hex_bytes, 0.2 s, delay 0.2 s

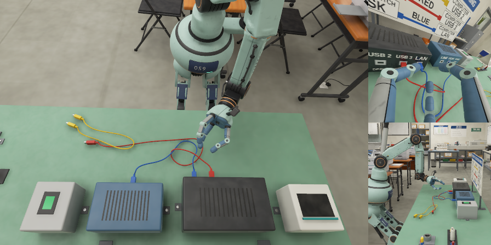R 103 599 289, -50 21 -84, -85 7 52, 45, tips 0 -30 147, 26 15 146, -27 15 147. Base. Camera 713, 5 85 53, 100 -6 0

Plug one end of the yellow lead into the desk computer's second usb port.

8DCA649155B98069E481D8007D38008268178017D9813800800800800
